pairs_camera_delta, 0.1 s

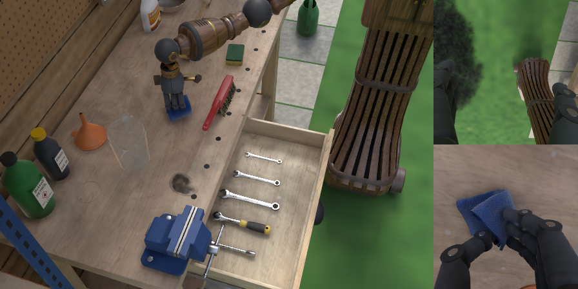R -139 -140 1552, 5 61 79, 5 79 -61, 6, tips 0 -16 144, 23 6 145, 0 7 146, -23 6 146. L 902 -135 1200, 5 62 78, -95 -22 23, 126, tips 0 76 145, 23 -74 147, 0 -74 147, -23 -74 147. Camera 1350, -5 -62 -78

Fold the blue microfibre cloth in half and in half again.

R: position x=-2 y=-8 z=+21 rotation rx=+1.4 ry=+0.0 rz=-0.1 grip=-6 thumb thumb_x=+0 thumb_y=+1 thumb_z=+0 middle middle_x=+0 middle_y=-2 middle_z=-1 ring ring_x=+0 ring_y=+0 ring_z=+0 | L: position x=+0 y=+0 z=+0
